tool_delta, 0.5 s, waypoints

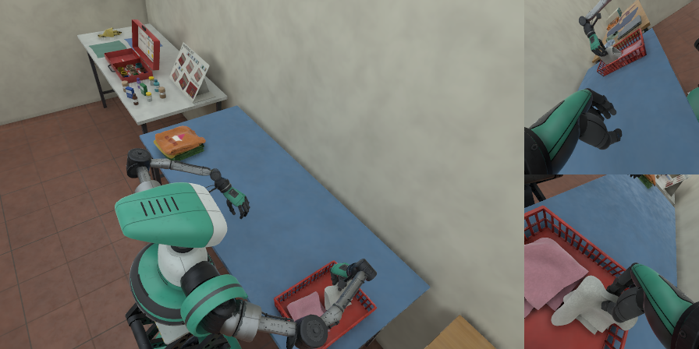R 409 1290 675, 10 98 -15, -56 18 81, 5, tips 17 29 124, 22 49 125, 5 48 126, -13 48 122, -28 49 109. L -23 1253 997, 15 99 -9, -84 17 51, 28, tips 15 -25 124, 21 -69 125, 4 -69 125, -13 -69 122, -27 -71 110. Base. Camera 1395, 5 70 71, 100 -7 0

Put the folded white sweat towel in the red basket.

R497525528501500500495t503541481i497477488m500488493r500500500l500500500 L500500500500500500499t500500500i500500500m500500500r501500500l500501500 B500500500
